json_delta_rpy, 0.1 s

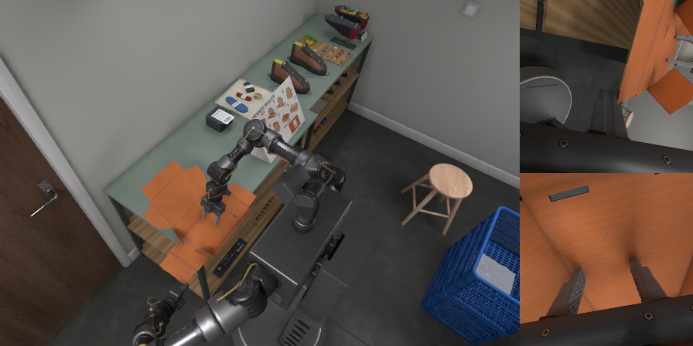R 489 -29 17, -1 31 -95, -100 -4 0, 58. L 372 273 -10, 17 -81 -56, 1 -56 83, 0. Base. Camera -88 520 1443, 31 -52 -80, -81 -58 6

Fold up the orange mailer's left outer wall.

{"left": {"position": {"x": 0.8, "y": -2.8, "z": 18.4}}}
